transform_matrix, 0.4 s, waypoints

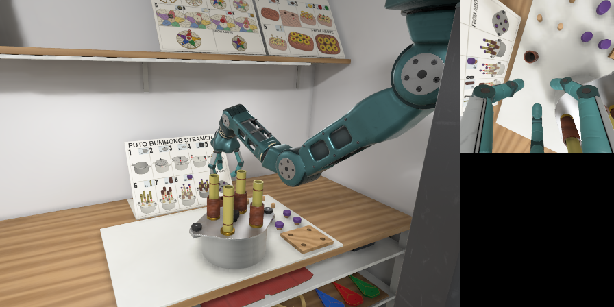R 603 329 205, 19 5 -98, -93 -30 -20, 52, tips 0 -34 152, 30 17 153, -30 17 153. Base. Camera -419 351 573, 96 -4 -28, -4 -100 2
matrix: 0.299 -0.935 0.193 0.603 -0.954 -0.296 0.046 0.329 0.014 -0.198 -0.980 0.205; gripper: 0.052; thumb: 0.000 -0.034 0.152; index: 0.030 0.017 0.153; middle: -0.030 0.017 0.153
base: 0.000 0.000 0.000

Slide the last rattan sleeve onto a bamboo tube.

matrix: 0.384 -0.920 0.074 0.612 -0.923 -0.382 0.041 0.326 -0.010 -0.084 -0.996 0.109; thumb: 0.000 -0.035 0.152
